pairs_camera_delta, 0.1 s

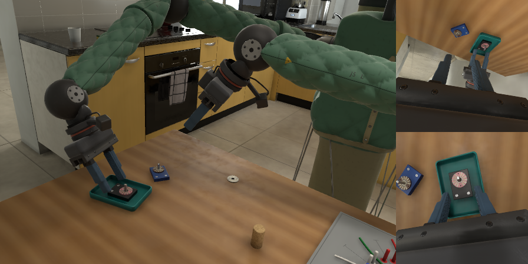R -196 113 715, 43 88 21, -37 38 -85, 47. L -9 -27 698, -58 65 49, -31 38 -87, 40. Camera 455, 6 -90 -43

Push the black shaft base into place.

R: position x=-9 y=-31 z=-9 | L: position x=+0 y=+0 z=+0 rotation rx=-0.1 ry=-0.1 rz=+0.0
